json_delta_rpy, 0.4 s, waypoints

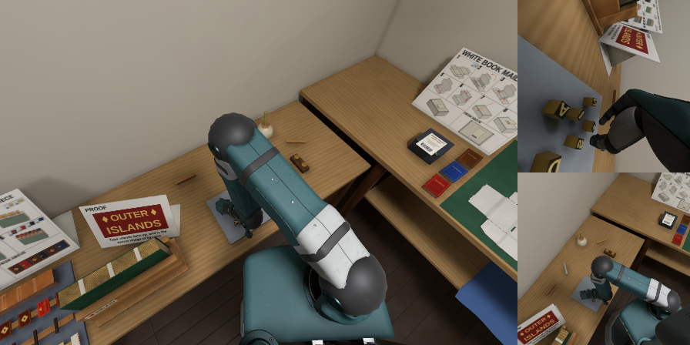R 411 277 52, 61 -11 -78, 17 99 0, 13, tips 15 27 125, 15 66 126, 6 43 74. Base. Head -2 58. Camera 9 171 923, 53 -2 -85, -3 -100 0

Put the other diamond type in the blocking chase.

{"arm": {"position": {"x": 1.9, "y": 4.4, "z": 0.7}, "rotation": {"roll": 0.0, "pitch": 0.1, "yaw": 0.0}, "thumb": {"thumb_x": 0.1, "thumb_y": 0.1, "thumb_z": 0.0}, "index": {"index_x": -0.2, "index_y": 0.5, "index_z": 0.0}, "middle": {"middle_x": -0.1, "middle_y": -0.2, "middle_z": -0.7}}}
